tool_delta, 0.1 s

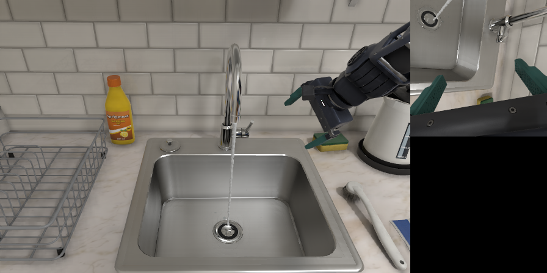R 238 389 674, -36 79 49, -35 -60 72, 110. Camera 584, 0 54 84, 100 -1 0

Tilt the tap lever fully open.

R498492489501500500500
